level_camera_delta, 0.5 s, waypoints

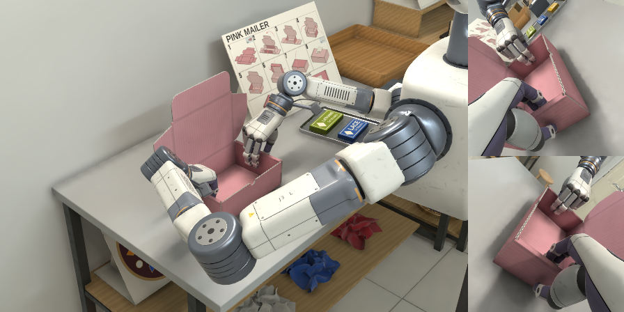R 62 926 1411, -16 99 -6, -66 -15 -74, 20, tips 16 30 124, 23 64 125, 7 64 125, -11 44 59, -22 41 52. L -74 927 1225, 3 99 17, -60 15 -79, 6, tips 16 -35 123, 22 -55 123, 6 -56 123, -11 -46 59, -22 -42 51. Base. Camera 967, 0 54 84, 100 0 0

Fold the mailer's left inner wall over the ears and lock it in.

R500450500499501499550t500474500i501525500m500525500r501496509l500499505 L499514499498499497494t500487496i501502499m500503499r500501499l501501501 B500500500
